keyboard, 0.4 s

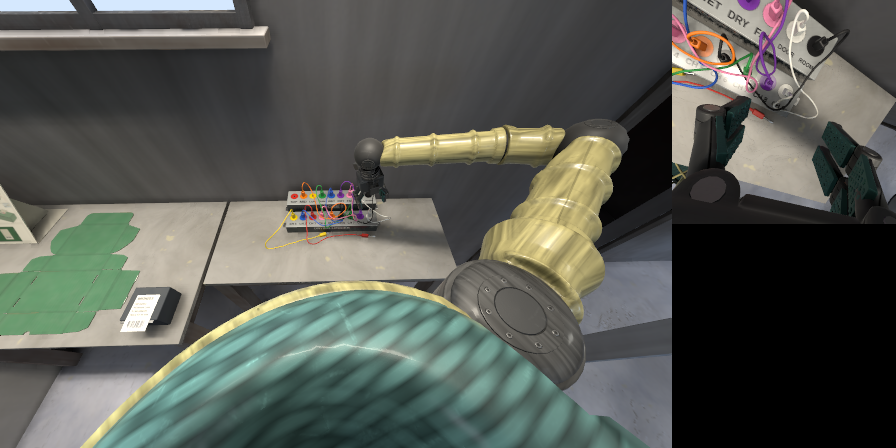R 130 634 569, 15 98 13, 96 -18 23, 80. Base. Head -30 54. Camera 835, 0 81 58, 100 0 0

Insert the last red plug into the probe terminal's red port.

> d5 f17 s25 k6 q15 l5
